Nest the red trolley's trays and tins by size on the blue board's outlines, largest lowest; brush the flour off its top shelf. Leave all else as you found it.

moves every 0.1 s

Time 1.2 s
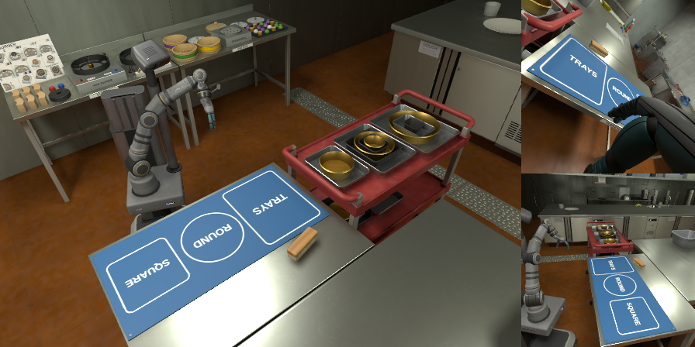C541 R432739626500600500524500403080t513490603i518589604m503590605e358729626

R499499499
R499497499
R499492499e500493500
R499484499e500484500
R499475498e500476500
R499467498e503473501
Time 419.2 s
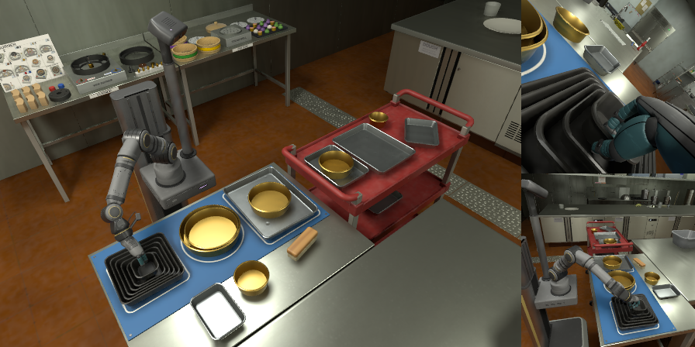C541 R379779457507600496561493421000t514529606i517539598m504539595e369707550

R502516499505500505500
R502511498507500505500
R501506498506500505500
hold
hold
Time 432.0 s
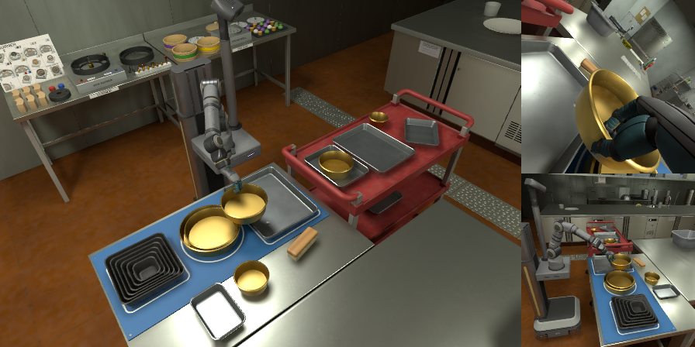C541 R464762530506599492558489419000t514529606i518540600m504539595e437696628

hold
R492500496500500500500
R483501491
R469502484501500501500
R458502478502500502500
R448503474502500503500
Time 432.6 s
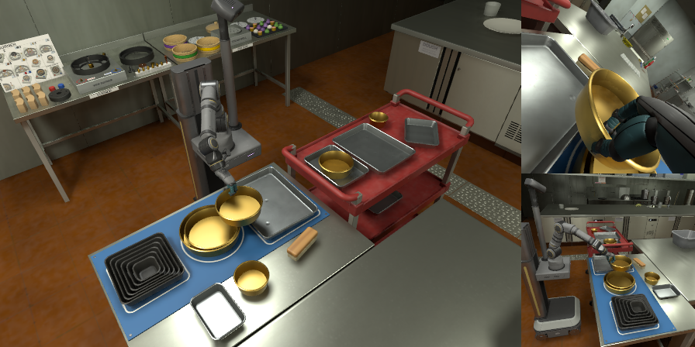C541 R458763526506600493558491419000t514529606i518540600m504539595e435697625

R444504472502500503500
R442504472502500503500
R444504473502500502500
R451503476502500502500
R461502481
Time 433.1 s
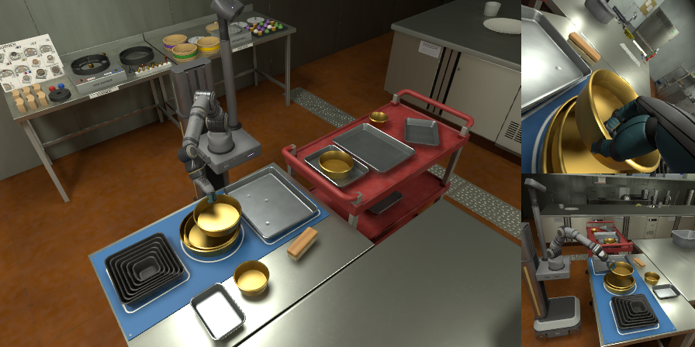C541 R437764517502600496558496419000t514529606i518540600m504539595e430704614

R476501488
R487500494
hold
hold
hold
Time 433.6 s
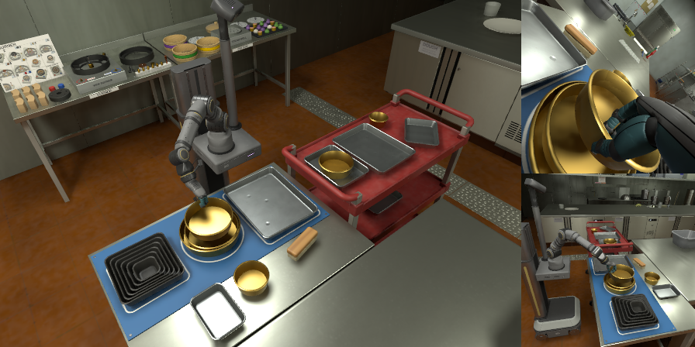C541 R430765514502600497558497419000t514529606i518540600m504539595e427706611

hold
R500508500500501501500
R500516501
R500524501
R500527500
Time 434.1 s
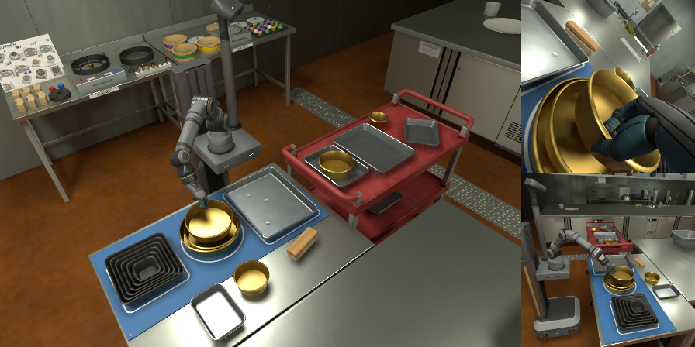C541 R430768515501600497558497418000t514529606i518540600m504539595e427707611

R500528500
R500528500
R500527500500500501500
R500526500501500501500
R500523499502500502500
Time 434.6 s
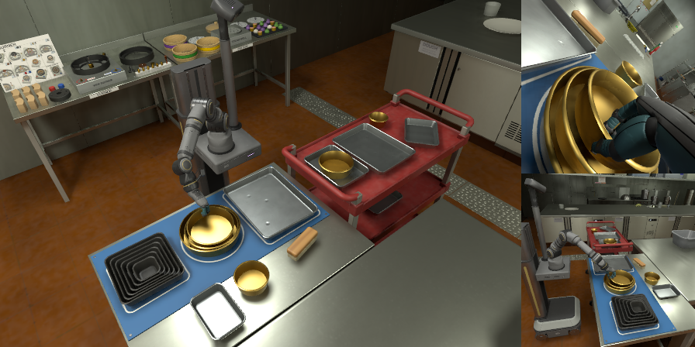C541 R430779515500600498558498418000t514529606i518540600m504539595e427709608

R501520499503500503500
R501514499
hold
hold
hold
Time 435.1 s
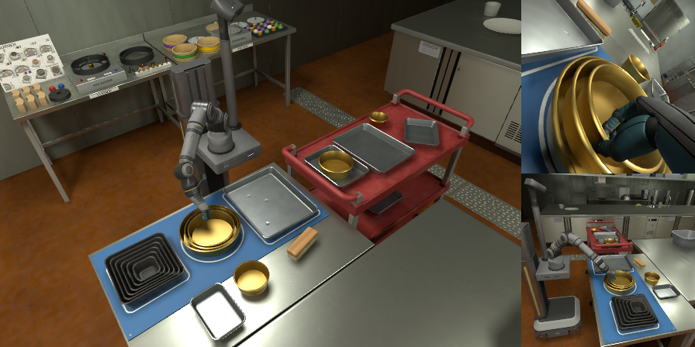C541 R430784514498600501558502418000t514529606i518540599m504538595e427711606

R500500500
hold
R500500500501500500500t497506498i498489493m501493495
Rt499502499i500496498m500498498
R500499500t500500499i500501500m500501500
Rt500501500i500503501m500503501
R500497500t500501500i500504501m500504502
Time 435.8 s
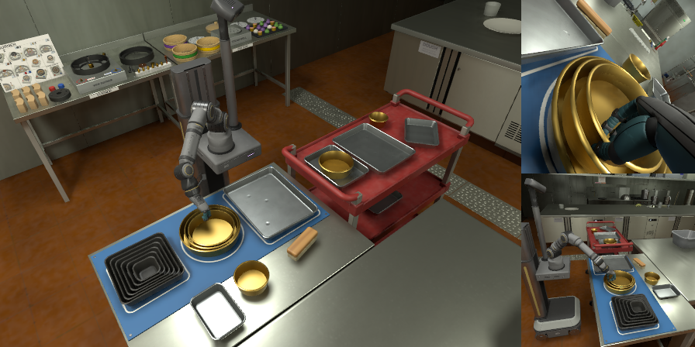C541 R430784514498600501558503418001t514526606i518541600m504539595e427711606

R500489500t500499500i500503501m500504501
R500480500t500494499i500508502m499508503
R500470500t499491498i500513504m499512506
R500462500t499494499i500513504m499512507
R499451502t499498499m500510506
